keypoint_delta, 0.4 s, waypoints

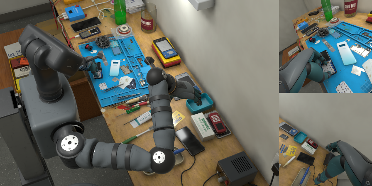R 130 1049 845, 0 100 0, 92 0 38, 96, tips 15 -12 123, 21 106 124, 4 106 125, -13 107 122, -28 104 102. L -231 1336 1275, 31 95 3, 14 -2 -99, 13, tips 15 -27 125, 15 -66 125, 6 -44 71, -10 -40 63, -21 -39 57. Camera 2121, -1 76 65, 100 1 0

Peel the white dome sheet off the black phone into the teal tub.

R500500500 L500500500498501512502501487t500493498i501504499m500500496r500499497l500499497
